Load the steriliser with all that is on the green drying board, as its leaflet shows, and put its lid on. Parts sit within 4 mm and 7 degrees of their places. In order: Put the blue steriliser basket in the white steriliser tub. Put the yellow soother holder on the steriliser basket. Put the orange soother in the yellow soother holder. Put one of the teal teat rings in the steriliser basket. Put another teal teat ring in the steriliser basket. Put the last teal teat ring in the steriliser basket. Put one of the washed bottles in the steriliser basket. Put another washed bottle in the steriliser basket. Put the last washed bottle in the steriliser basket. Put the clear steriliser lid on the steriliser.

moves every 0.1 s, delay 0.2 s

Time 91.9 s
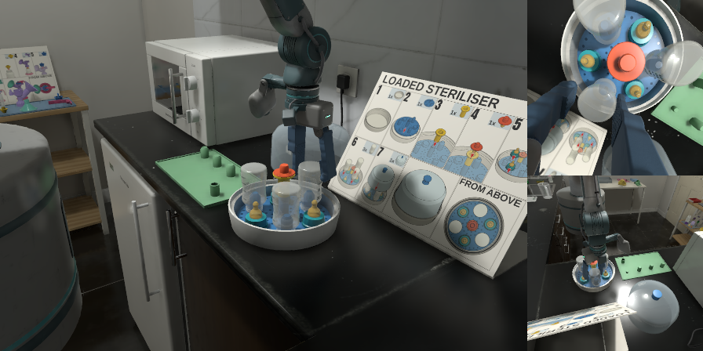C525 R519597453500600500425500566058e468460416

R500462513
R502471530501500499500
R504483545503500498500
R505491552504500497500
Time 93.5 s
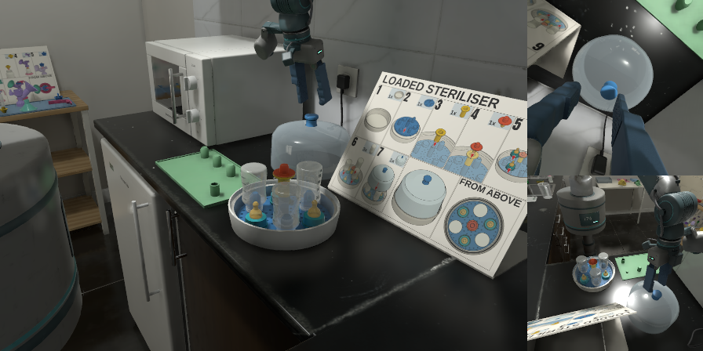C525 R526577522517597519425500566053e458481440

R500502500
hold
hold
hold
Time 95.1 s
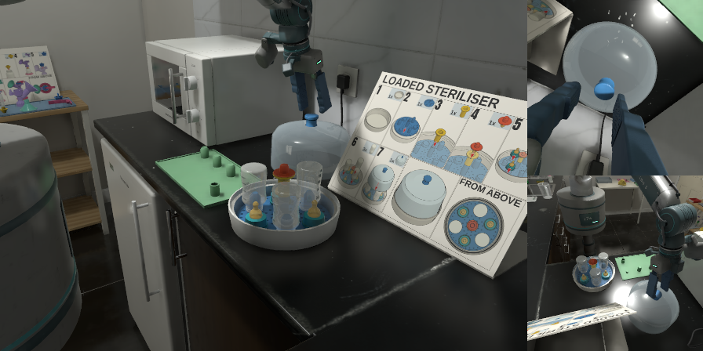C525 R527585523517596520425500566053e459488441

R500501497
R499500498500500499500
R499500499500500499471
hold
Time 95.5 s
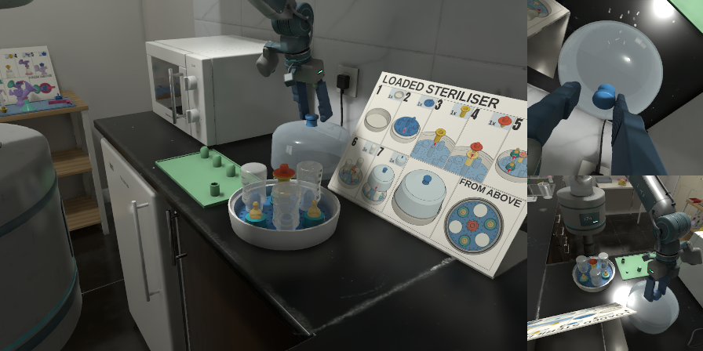C525 R528588523518596521425500566054e460488441

R499499498
hold
hold
hold
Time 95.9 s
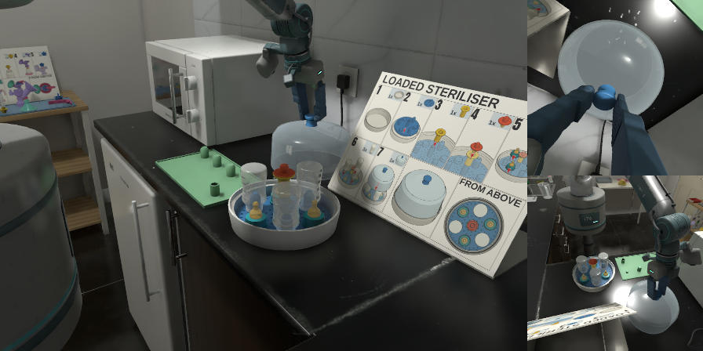C525 R528588523518596521425500566033e460488441

R496486496
R493473492500501500500
R485461482500505500500
R478459470500509500500
R475459461500512500500
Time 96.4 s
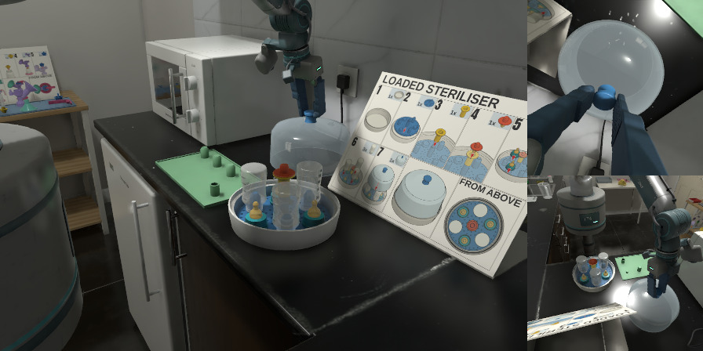C525 R526582521519596521426500567033e457476439

R477463456499512501500
R481468453499513501500
R484471450499513500500
R486472448499514500500
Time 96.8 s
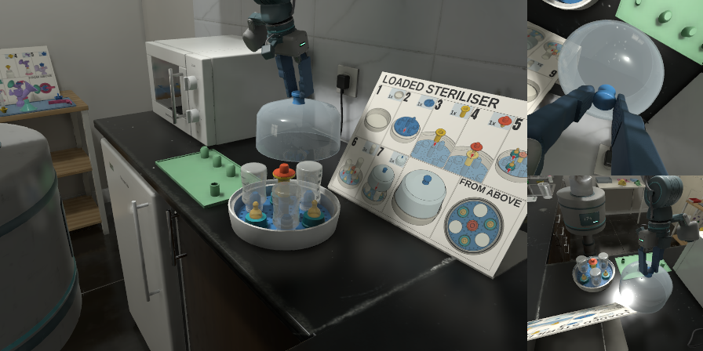C525 R517566505522596518437500578033e449452429

R487472447499514501500
R490473446499514501500
R492475445499514500500
R494477444499514500500
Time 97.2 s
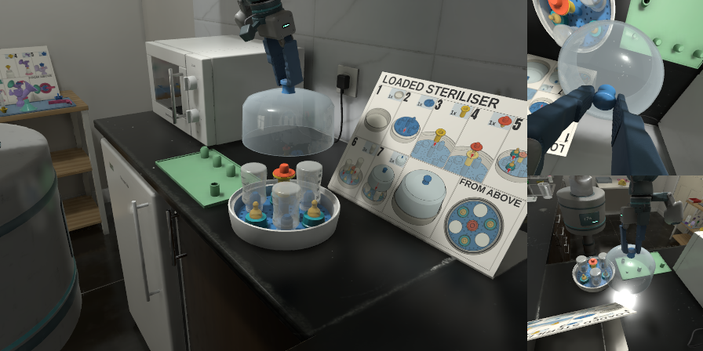C525 R511555484525596513454500589033e442435416

R495479443499513500500
R498481442499512500500
R501485444499512500500
R503495455500510501500
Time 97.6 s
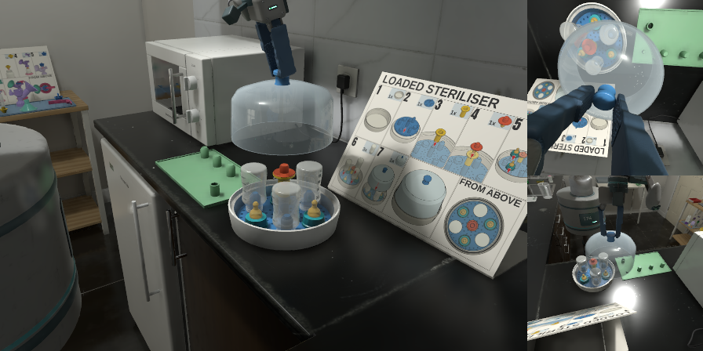C525 R508547461527596508471500596033e436424402

R503507469499507501500
R502519484499504500500
R501526494
R499519499
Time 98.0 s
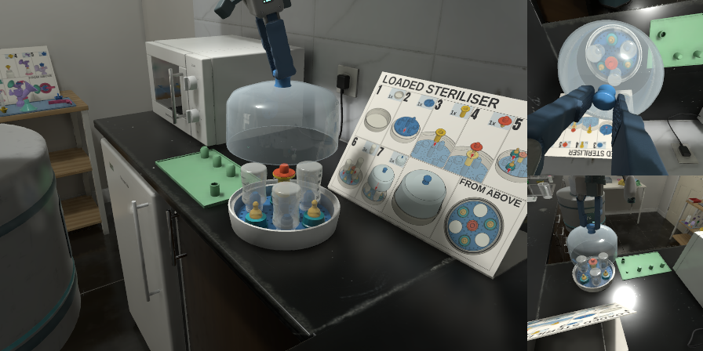C525 R509547445527596505483500599033e436422397

R498508499
R498500499
hold
hold
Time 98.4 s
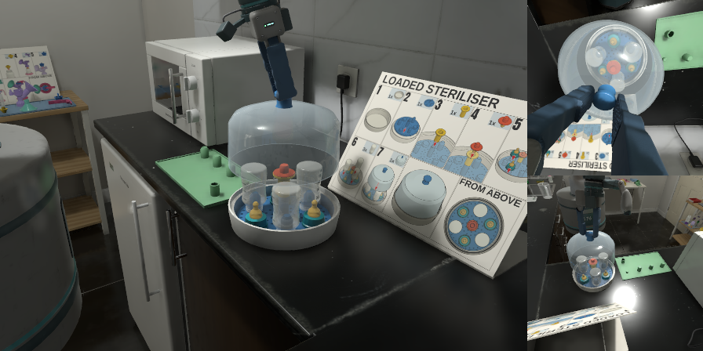C525 R509554444527596504484500599033e439424399

hold
hold
hold
hold
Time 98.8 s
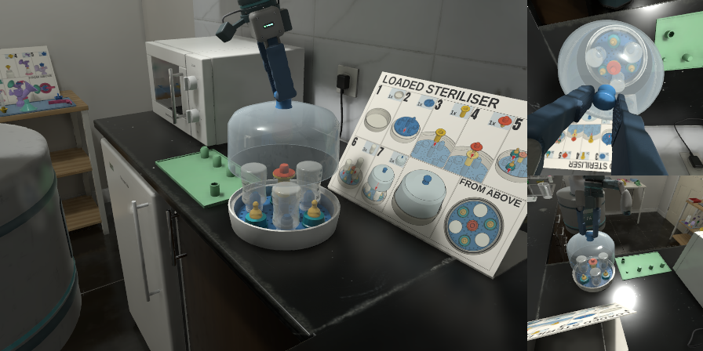C525 R509554444527596504484500599033e439424399

hold
R499498501
hold
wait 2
R499508499
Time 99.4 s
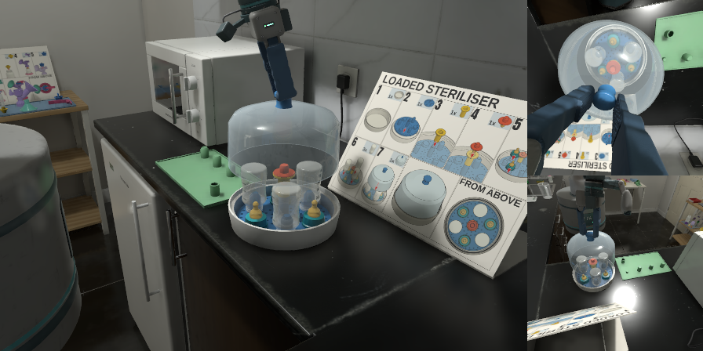C525 R510554445527596504484500599033e439424400

R501518499
R501529499
R500533499
R498533499
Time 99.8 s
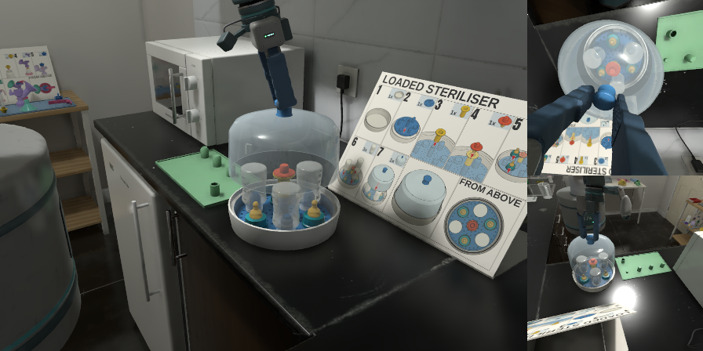C525 R510561445527596504484500599033e443428402

R498528499
R498522499
R498517499
R499511499
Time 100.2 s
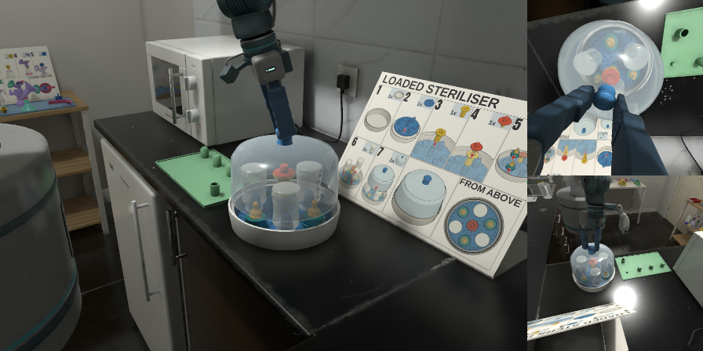C525 R510574444527596504484500599033e449434407

R499507499
R499503500
hold
hold
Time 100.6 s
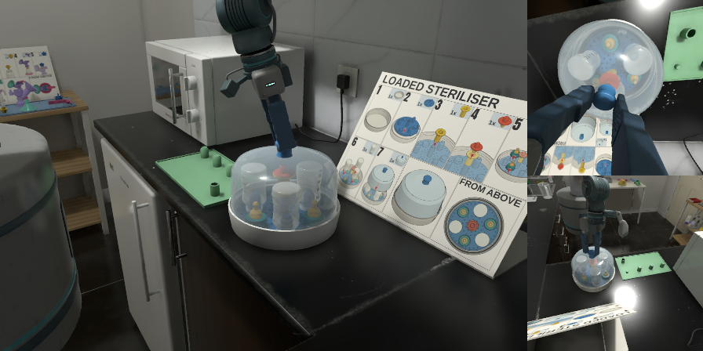C525 R510578444527596504484500599033e451436409

hold
hold
hold
R499498499
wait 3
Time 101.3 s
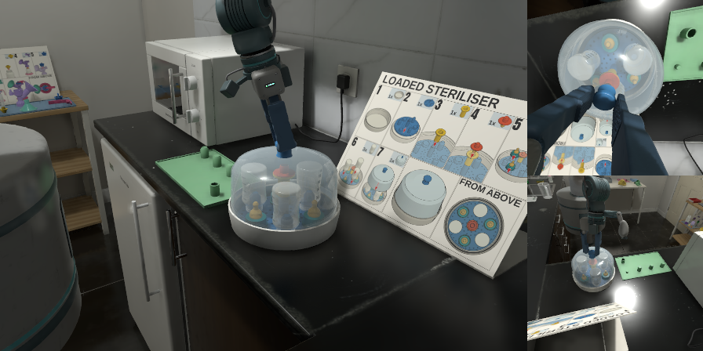C525 R510578444527596504484500599033e451436409

R499499500500500500511
hold
hold
hold
R498495500
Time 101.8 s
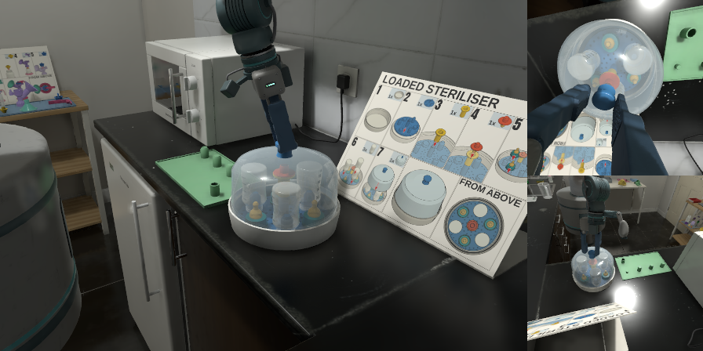C525 R510578444527596504484500599044e451436409

R498486501
R495475499
R489466493
R481465486
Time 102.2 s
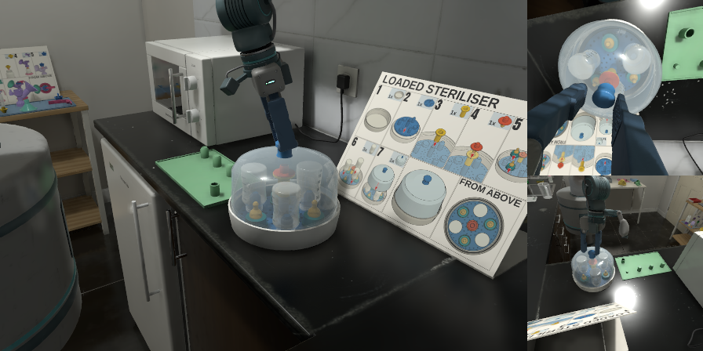C525 R510575445527596504484500599044e448433407

R470473477
R464480473500500500535
R463481472
R467482475
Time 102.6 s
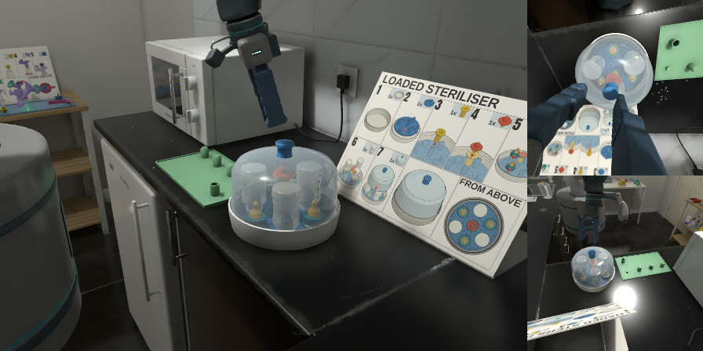C525 R501563438528596505484500599044e437423398

R474487481
R483494488
R492500494
R498502498
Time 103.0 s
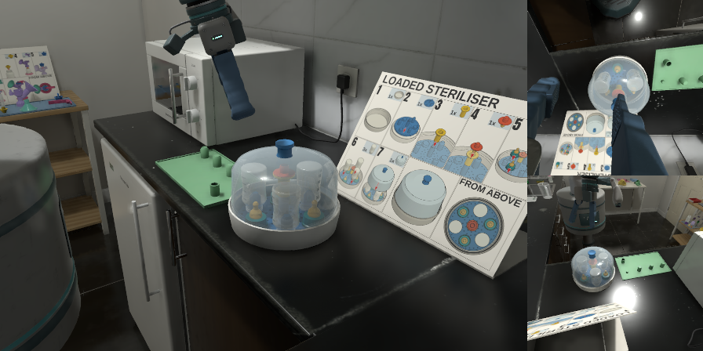C525 R489556429528596505484500599079e427417391

hold
hold
hold
hold
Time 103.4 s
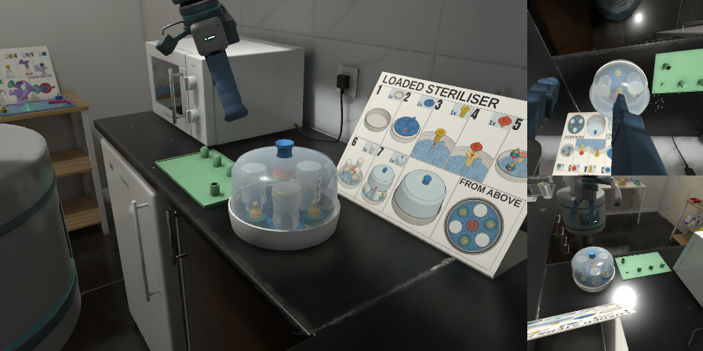C525 R488557428527596504484500599079e427417391

hold
hold
hold
hold
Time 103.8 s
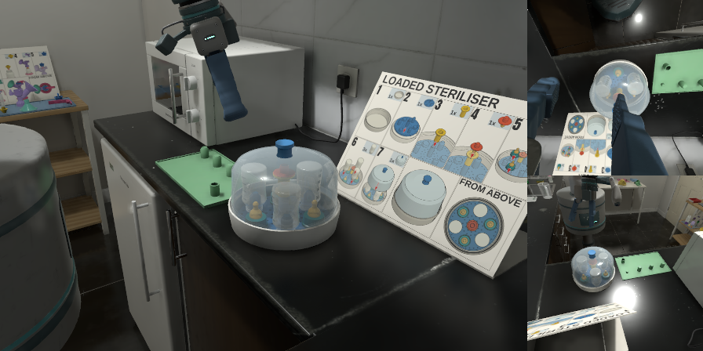C525 R488557428527596504484500599079e427417391

hold
hold
hold
hold
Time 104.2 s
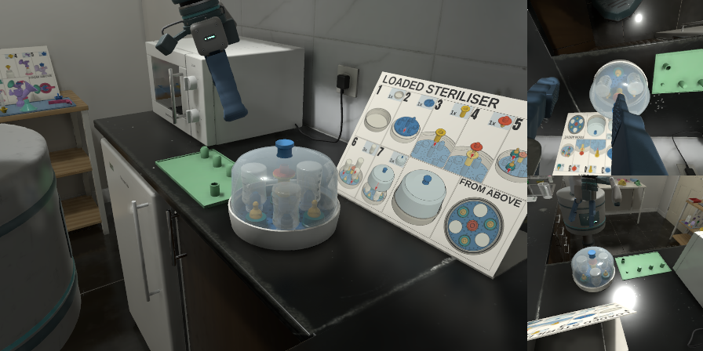C525 R488557428527596504484500599079e427417391

hold
hold
hold
hold
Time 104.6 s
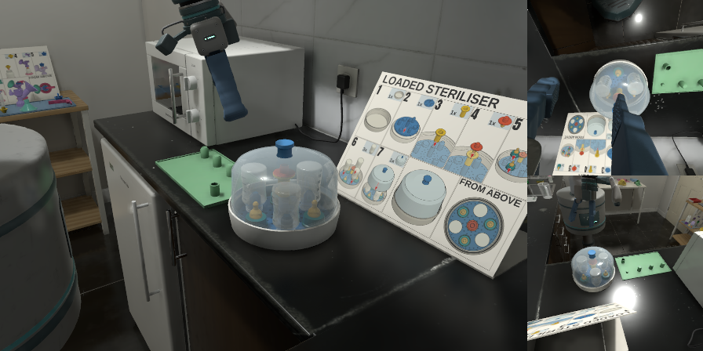C525 R488557428527596504484500599079e427417391

done
